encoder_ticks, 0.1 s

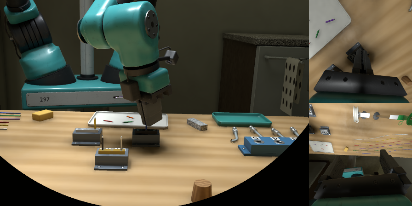R joints -8 27 82 -21 75 14, 643 -309 1145, 0 0 -100, 0 -100 0, 94. L joints -19 60 76 -32 67 156, 714 71 874, -11 25 -96, 90 44 1, 2. Camera 1346 -107 1067, -93 27 -24, 27 96 3
1960,2355,2984,1813,2897,2206,94,1826,2735,2916,1679,2809,3823,2

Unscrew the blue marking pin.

1960,2355,2984,1813,2897,2206,94,1826,2732,2923,1673,2801,3811,0
